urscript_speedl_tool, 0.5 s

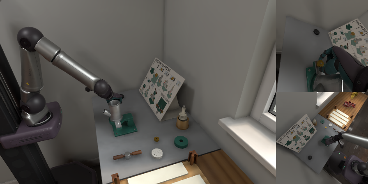R -178 599 852, 0 100 0, 35 0 94, 8, tips 5 31 125, 23 63 126, 6 45 69, -10 41 62, -22 40 56. Base. Camera 700, -3 50 87, 100 5 0

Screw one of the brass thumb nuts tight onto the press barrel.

speedl(in_tool([0.000, 0.000, 0.000, 0.00, 0.00, 0.00]), a=5)
rq_move(255)
set_thumb([-0.005, -0.035, 0.008])
set_index([-0.011, 0.035, 0.010])
set_middle([0.000, 0.000, 0.000])
set_ring([0.000, 0.000, 0.000])
set_little([0.000, 0.000, 0.000])
set_base([0.000, 0.000, 0.000])
